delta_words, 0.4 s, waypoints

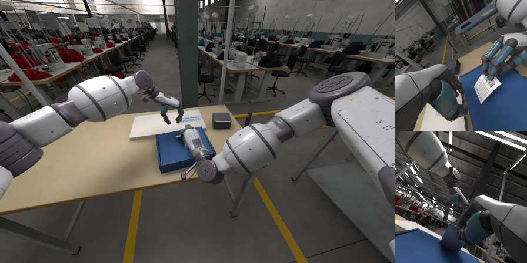R -68 442 508, -37 49 79, -14 -87 47, 0, tips 22 49 152, 29 66 154, 6 65 153. L -137 421 610, 0 100 0, -93 0 -37, 30, tips 21 -32 153, 30 -83 155, 6 -84 154. Base. Camera 579, 0 63 77, 100 0 0

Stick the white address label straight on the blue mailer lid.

R right 1 down 10 near 5t500507498i500495498m500497499 Lt500500500i500500500m500500500 B500500500
